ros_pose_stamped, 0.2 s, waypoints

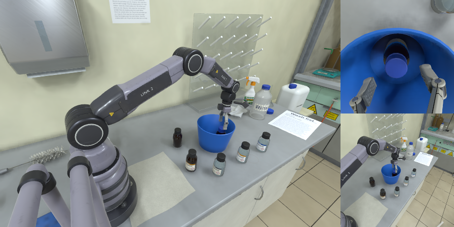R 583 40 137, 0 0 -100, -46 -89 0, 62. Camera 24 -421 591, 42 75 -51, 87 -49 0
pose: {position: {x: 0.5828, y: 0.0398, z: 0.1373}, orientation: {x: -0.971, y: 0.239, z: 0.000, w: 0.001}}
gripper: {position: 0.0617}

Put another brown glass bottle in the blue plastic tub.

pose: {position: {x: 0.5610, y: 0.0335, z: 0.1690}, orientation: {x: -0.971, y: 0.239, z: 0.000, w: 0.001}}
